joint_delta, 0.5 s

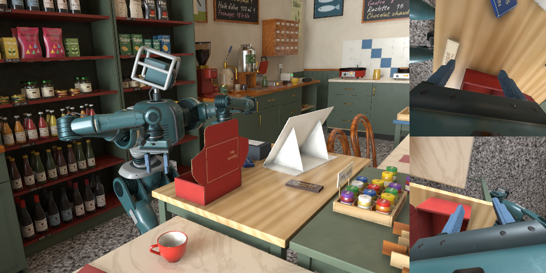R joints 132 70 -116 121 -72 94 -70, 361 -303 135, 1 0 -100, -88 -47 -1, 60. L joints 98 33 -79 115 -81 99 -2, 382 90 134, 6 -2 -100, 99 10 6, 92. Torso joints 262. Base. Camera 1252 -1034 544, -64 73 -24, 75 65 -4

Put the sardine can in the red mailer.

R500500500501499500499500 L479590499411488495537500 B500500500
